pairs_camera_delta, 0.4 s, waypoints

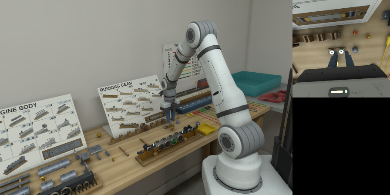R 146 132 1117, 9 94 32, 84 -24 48, 23. Base. Camera 1403, -9 -94 -33

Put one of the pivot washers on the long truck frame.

position x=+1 y=+15 z=+7 rotation rx=+0.0 ry=-0.5 rz=-0.2 | base forward=+0 left=+0 turn_left=+0.0
